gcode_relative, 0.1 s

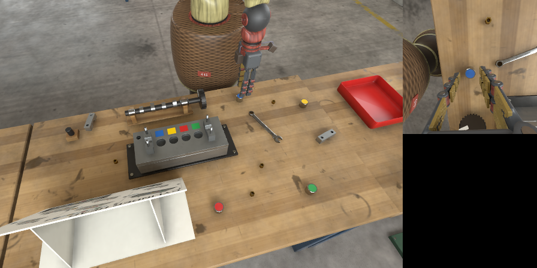R 333 173 74, 1 0 -100, 93 38 1, 44. Base. Camera 1027 107 705, -57 -8 -82, -14 99 -1

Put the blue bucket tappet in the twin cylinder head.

G91 G1 X1.1 Y-2.3 Z-5.3
